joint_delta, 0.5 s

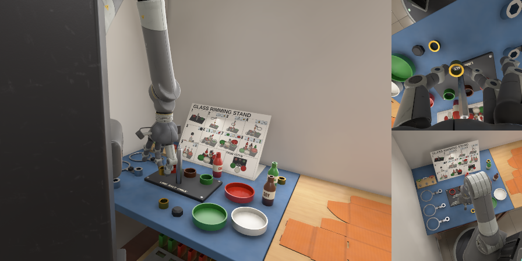R joints 38 31 -5 136 9 15 -77, 324 -244 111, 1 0 -100, 95 33 1, 29, tips 0 -28 176, 30 104 172, 0 24 178, -30 104 172. Torso joints 883. Base. Camera -484 -128 499, 92 -26 -29, -26 -96 5

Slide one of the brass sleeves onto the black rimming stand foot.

R350424339503562619734485t500509497i500493504m500488496r500493504 B500500500
